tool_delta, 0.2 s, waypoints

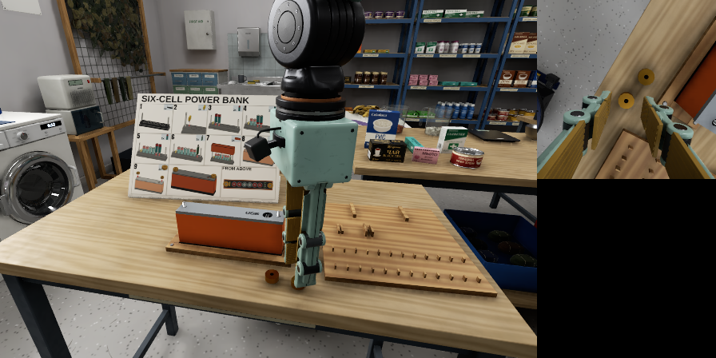R 54 308 371, 0 100 0, -23 0 97, 45. Base. Camera 363, 0 40 92, 100 -1 0

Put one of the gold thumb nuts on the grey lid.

R500500505500500500500 B500500500
